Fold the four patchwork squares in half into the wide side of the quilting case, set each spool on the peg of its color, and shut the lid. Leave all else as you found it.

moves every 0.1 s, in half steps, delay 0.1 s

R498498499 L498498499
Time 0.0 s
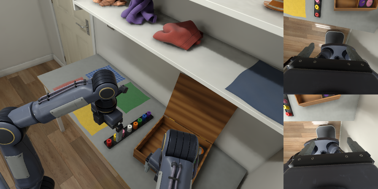C545 R527652301500600500574500433110e510622230 L479650347500600500574500433110e410623329

B501502500
B502508499
R498500499 B504517498
L496500501 B506526497
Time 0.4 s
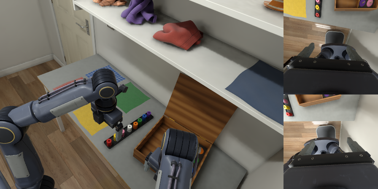C545 R527652302500600500574500433110e510622232 L478650349500600500574500433110e409623330

B508535496
B510542495
B511548494
B513555493
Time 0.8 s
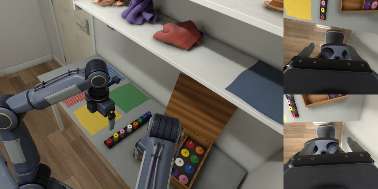C545 R518652314500600500573500432110e501622242 L470650361500600500573500432110e402623342

B514561492
B516566492
B516570492
B517571492
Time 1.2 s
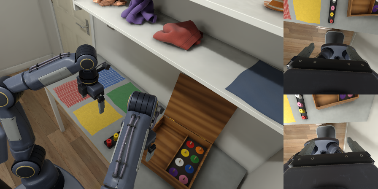C545 R504652334500600500572500431110e487622261 L458650382500600500572500430110e390623363

B517572491
B517572491
B517571491
B516569492
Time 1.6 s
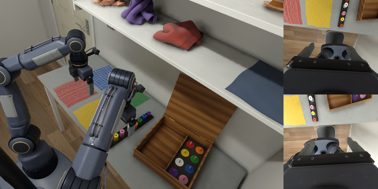C545 R489653358500600500570500429110e469622286 L443650407500600500570500429110e375623390

B515565492
B514560493
B514555493
B512548494
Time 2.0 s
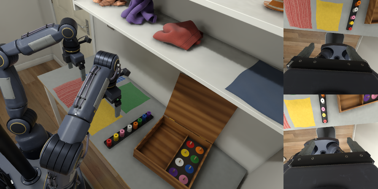C545 R475652380500600500569500427110e454622308 L431650430500600500568500427110e362623415

B510542495
B507534496
B506527497
B504518498
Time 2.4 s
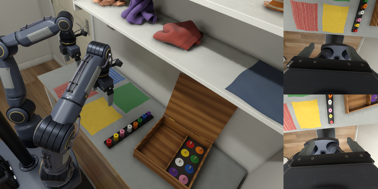C545 R467652393500600500567500426110e444622323 L424650444500600500567500426110e354623431

B502509499
hold
hold
hold
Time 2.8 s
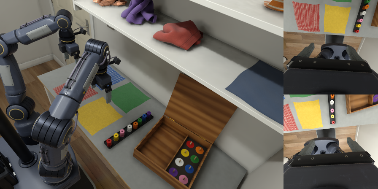C545 R466652396500600500567500426110e442622327 L422650447500600500567500426110e352623435

hold
R498502501500498500460 L498502501500498500460
R498506501500496500460 L498506501500496500460
R497512503500492500460 L500512500500492500460
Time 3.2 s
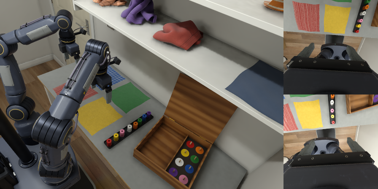C545 R466653396500600500568500427110e442622327 L423651447500600500568500426110e352623435

R496518507500486500500 L501518502500486500500
R497526511500480500460 L501526504500480500500
R498532513500476500460 L502532506500476500460
R497538518502472499500 L502540508500472500460
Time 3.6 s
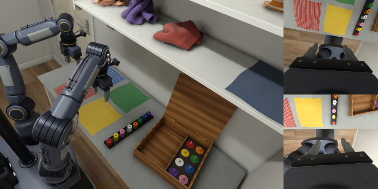C545 R466658398500600499576500435070e442622327 L423655448500600500576500435078e351623435

R495544520502468499500 L503546510500468500473
R494554523500464500500 L503554512502464499500
R495558524500464500500 L503560512501464498500
R495560526500464500500 L506562513499464498500
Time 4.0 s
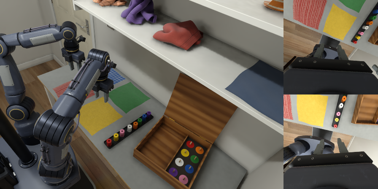C545 R465668403500600499589500455044e442622329 L424666450500600500589500454044e350623435

R495560526502462499500 L506562513500462500500
R495562526502462499500 L506564515500462500500
R495562526502462499500 L506564513500462500500
R495562526500462500500 L506562513500462500500
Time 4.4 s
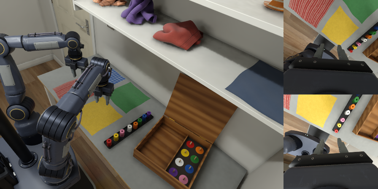C545 R464681409500600500598500480044e443622333 L426679453500600500598500480044e350623436

R496562528500462500500 L506564513502462499500
R496562528500462500500 L506562513502462499500
R496562528502462499500 L504564513499462498500
R497562526502464499500 L506564515499462498500
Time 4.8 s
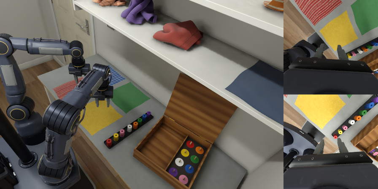C545 R464694415500600499600500508044e445623339 L427693456499600500600501508044e352623437

R495562526502462499500 L506562513500464500500
R495562526500462500500 L506562513500462500500
R495560526500464500500 L506562513502462499500
R498562528502462499500 L506566513502462499500
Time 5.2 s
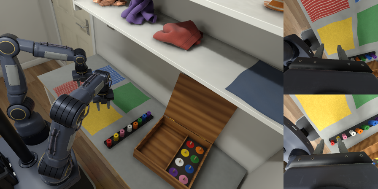C545 R463708421500600500594501534044e447624347 L429707460500600500594500535044e357624438

R498560528502464499500 L506564513500466500500
R495562526502468499500 L506564513499468498500
R495562526500472500500 L508560512501472498500
R495560526500476500500 L506560513502476499500
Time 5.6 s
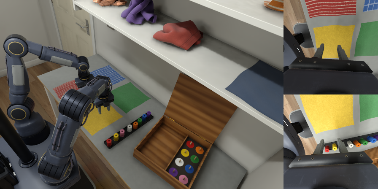C545 R462721427500600500583500556044e450627356 L430720463500600500583500556044e364625440

R497560526502480499500 L506562513500480500500
R497554524502486499500e505518544 L505556511500486500500
R495550520500492500500 L505550509500492500500
R497542518500496500500 L503542510500496500500
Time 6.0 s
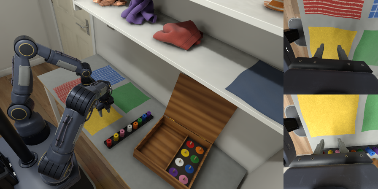C545 R462733432500600500574500567044e453631366 L432733465500600500574500567044e372628443

R498536515 L502538508
R498528513 L504530505
R498522509 L503522503
R500514506 L501512502
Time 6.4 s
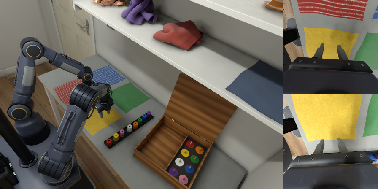C545 R462741436499600500574501568044e454634373 L433741467499600500574501568044e378630445

R499508502 L500508500
hold
hold
R499498498
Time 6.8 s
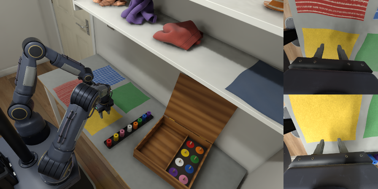C545 R462742436500600500574500568044e454636375 L433742468499600500574501568044e379631446

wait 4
R497498497 L497496497
hold
hold
hold
R499508498 L500510500
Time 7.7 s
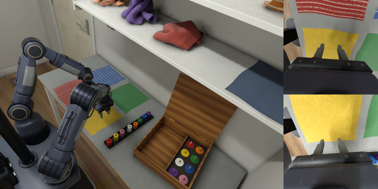C545 R461742436500600500574500568044e454635375 L433742467500600500574500568044e379631446

R499518498 L500520500
R499534498 L498534501
R498542499 L498542499501500498500
R496548499501502498500 L498548499
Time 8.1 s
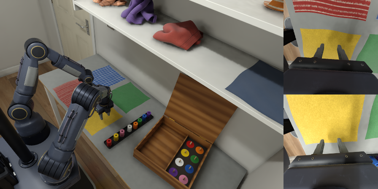C545 R461747436499600500574501568044e454637377 L433747468500600500574500568044e381632447

R496544499 L496546501
R496536499 L496538501500502500500
R499526498 L498526501
R499514498 L501512498
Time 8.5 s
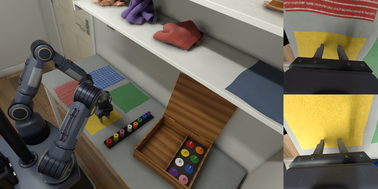C545 R461756436500600500574499567044e455640382 L432756468500600500574500567044e386636450

hold
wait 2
L498500499
R499502498 L498502499
R499504498 L499504498
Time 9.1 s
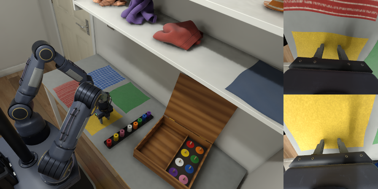C545 R461757436501600500574499567044e455641383 L432757468500600500574500567044e388636450

R499506498 L499504498
R499504498 L499504498
R499504498 L499504498
R499504498 L499504498
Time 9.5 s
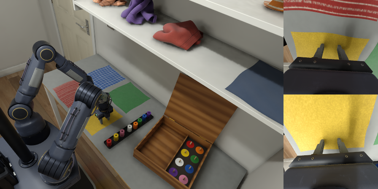C545 R461758436501600500574499567044e455642383 L432758468500600500574500567044e388637450

R499506498 L500504500
R498506499 L498504501
R498504499 L499504498
R499506498 L499504498
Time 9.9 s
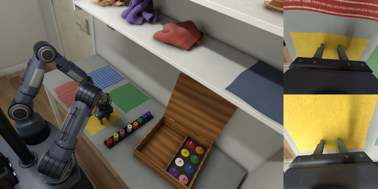C545 R461759436501600500574499567044e455642384 L432759468500600500574500567044e389637451

hold
hold
R498504499500500500500
hold
R498504499500500500500
hold
hold
L498502499
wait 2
R498504499500500500497 L499502498500500500497
L499504498500500500496
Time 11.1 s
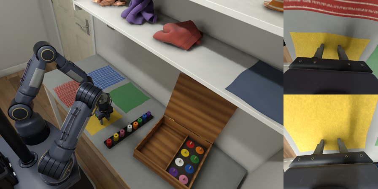C545 R461759436500600500574500567044e456642384 L432759468500600500574500567044e389638451

L498504499500500500508
R498504499500500500508 L498504499500500500497
hold
hold
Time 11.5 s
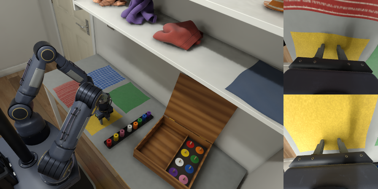C545 R461759436500600500574500567043e456643384 L432759468500600500574500567042e389638451

R499504498500500500497 L498502499500500500508
L499504498500500500497
hold
R499504498500500500497
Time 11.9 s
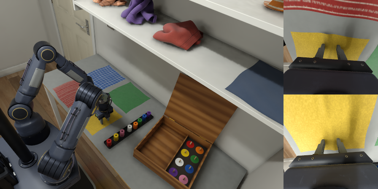C545 R461759436500600500574500567039e456643384 L432759468500600500574500567039e389638451

L498504499500500500508
R498504499500500500497 L498502499500500500497
L498504499
R499504498500500500497
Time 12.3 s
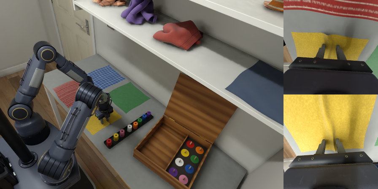C545 R461759436500600500574500567034e456643384 L432759468500600500574500567035e389638451

L498504499500500500496
R499504498500500500497
L499504498500500500497
R499504498500500500497
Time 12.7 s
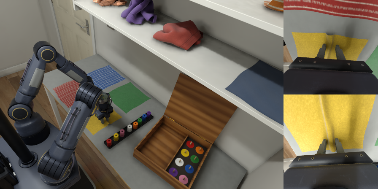C545 R461759436500600500574500567029e456643384 L432759468500600500574500567029e389638451

L499504498500500500497
R499504498500500500497
L498504499500500500497
R499504496500500500497
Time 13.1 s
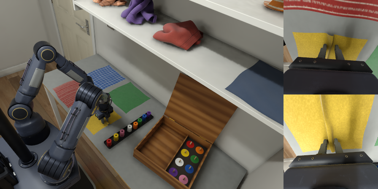C545 R461759436500600500574500567024e456643384 L432759468500600500574500567024e389638451

L498504499500500500497
R499506498500502500497
R499504498 L499504498500502500497
R499504498500500500497
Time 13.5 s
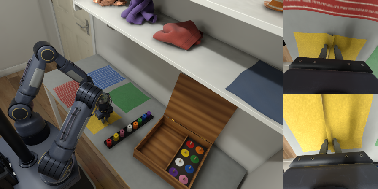C545 R461759436500600500575500567018e456643384 L432759468500600500574500567019e389638451

L499504498500500500497
R499504498500500500497
L498502499500500500497
R499504498500500500497
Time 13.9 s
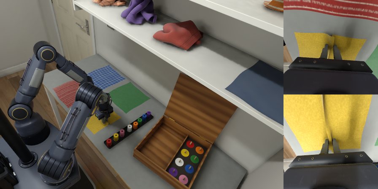C545 R461759436500600500574500567013e456643384 L432759468500600500574500567014e389638451

L499504498500500500497
R499506496500500500497
L499504498500500500497
R499504498
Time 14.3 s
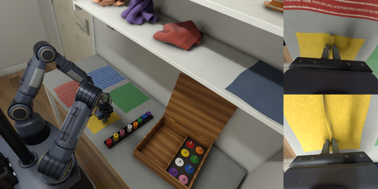C545 R461759436500600500574500567010e456643384 L432759468500600500574500567008e389638451

L498504499500500500497
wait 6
R499506496
hold
R499504498
hold
hold
hold
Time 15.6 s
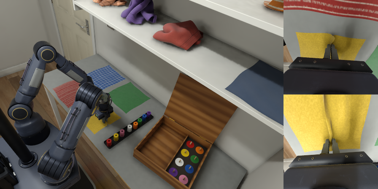C545 R461759436500600500574500567010e456643384 L432759468500600500574500567002e389638451

hold
hold
hold
R499506498
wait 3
R499504496500500500497 L499502498500500500497
hold
hold
L499504498502500499504
R499504498498500501497
hold
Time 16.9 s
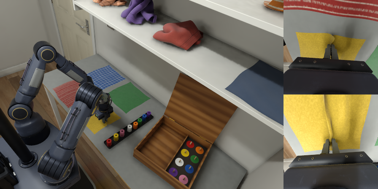C545 R461759436500600500574500567009e456642384 L432759468500600500574500567002e389638451

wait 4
L499500498
R499500498 L499498498
R499494498 L499494498
R499488498 L498486499
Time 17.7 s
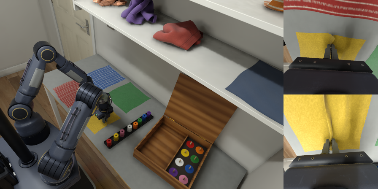C545 R461759436500600499574501567008e456643384 L432759468500600500574499567002e389637450

R497480497 L498480499
R497476497 L499474498
R499470498 L499470498
R500466500 L499466498
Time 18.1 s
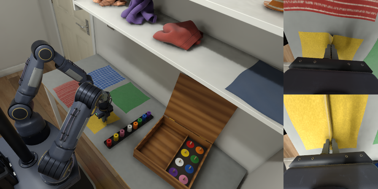C545 R461756436500600499574501567008e455641382 L432756468501600500574499567002e387636449

R499462498 L500462500
R498460499 L500460500
R499456498 L499458498
R499458498 L499456498
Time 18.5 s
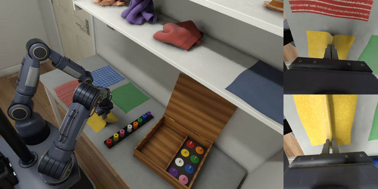C545 R461749436500600499574501567008e455638378 L432748468501600500574499567002e382633447

R499456498 L499456498
R499456498 L498456499
R499458498 L498458499
R499460498 L500458500500502500500
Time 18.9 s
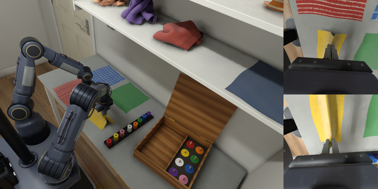C545 R461739436500600500574501567008e453635373 L432739468501600500574499567002e377630445

R498456501500504500500 L503458503500504500500
R496456501500506500500 L504456505500506500500
R494456502500510500500 L505456511500508500500
R492458502500512500500 L506456515500512500500
